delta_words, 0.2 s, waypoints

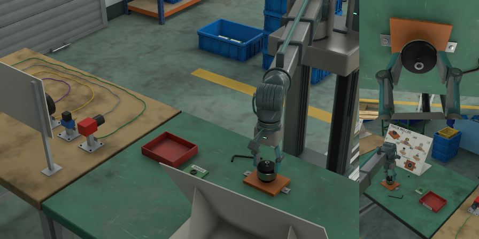R 214 1008 1346, 0 100 0, -85 0 53, 53. Base. Camera 1077, -2 53 85, 100 4 0

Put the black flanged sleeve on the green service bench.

R right 0 tipaway 0 close 10 B500500500
